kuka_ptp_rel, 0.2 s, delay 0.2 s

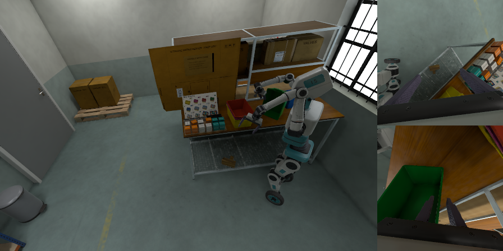R joints 126 18 -129 77 112 -107 -34, 486 -276 1113, -16 -56 -82, 97 -26 -2, 41. L joints 169 -21 144 121 45 52 46, 407 340 1139, 34 0 -94, 92 23 33, 128. Torso joints 387. Base. Camera 15 1507 2202, 53 -55 -64, -77 -63 -9

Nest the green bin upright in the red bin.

R: PTP_REL {A1 -0.34, A2 1.86, A3 -1.46, A4 2.64, A5 -1.01, A6 2.17, A7 0.74}
R: GRIP(39.8)
